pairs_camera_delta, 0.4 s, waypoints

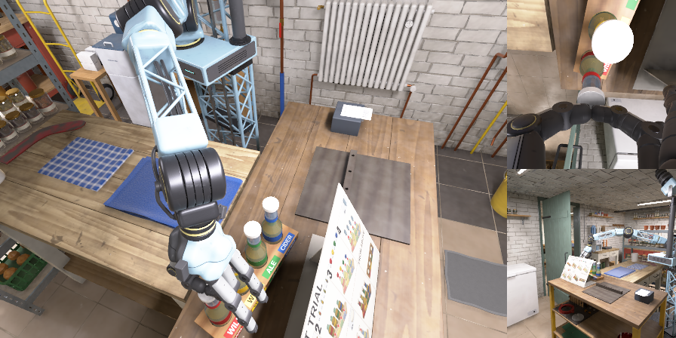R -95 246 556, -2 84 55, 93 21 -29, 0, tips 0 -12 156, 30 108 170, 0 8 158, -30 109 169. Base. Camera 776, -8 -67 -74

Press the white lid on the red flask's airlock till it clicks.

position x=-1 y=-6 z=-6 rotation rx=+0.1 ry=+0.0 rz=+0.0 grip=+4 thumb thumb_x=+0 thumb_y=-3 thumb_z=+2 index index_x=+0 index_y=+16 index_z=-13 middle middle_x=+0 middle_y=+4 middle_z=+2 ring ring_x=+0 ring_y=+16 ring_z=-12 | base forward=+0 left=+0 turn_left=+0.0
